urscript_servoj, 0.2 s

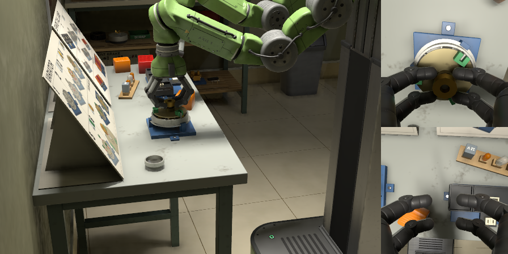R joints -11 -17 60 78 133 127 -129, 534 -117 127, 34 3 -94, 8 -100 0, 30, tips 18 -23 131, 18 23 131, -18 23 131, -18 -23 131. L joints -10 23 13 80 114 155 128, 557 114 68, 0 0 -100, -100 -7 0, 19, tips 18 17 131, 18 -18 131, -18 -18 131, -18 18 131. Torso joints 758. Base. Camera 748 1464 605, -17 -90 -40, -98 19 -1
servoj([-0.1962, -0.2902, 1.0521, 1.3551, 2.3196, 2.2132, -2.2506]) # right
rq_move(195) # right
set_thumb([0.018, -0.023, 0.131]) # right
set_index([0.018, 0.023, 0.131]) # right
set_middle([-0.018, 0.023, 0.131]) # right
set_ring([-0.018, -0.023, 0.131]) # right
servoj([-0.1735, 0.3948, 0.2221, 1.3957, 1.9929, 2.6996, 2.2344]) # left
rq_move(216) # left
set_thumb([0.018, 0.017, 0.131]) # left
set_index([0.018, -0.018, 0.131]) # left
set_middle([-0.018, -0.018, 0.131]) # left
set_ring([-0.018, 0.018, 0.131]) # left
set_torso([0.758])
set_base([0.000, 0.000, 0.0000])

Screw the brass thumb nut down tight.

servoj([-0.1728, 0.4333, 0.1388, 1.4501, 1.9700, 2.7271, 2.7394]) # left
rq_move(235) # left
set_thumb([0.018, 0.012, 0.131]) # left
set_index([0.018, -0.013, 0.131]) # left
set_middle([-0.018, -0.013, 0.131]) # left
set_ring([-0.018, 0.013, 0.131]) # left
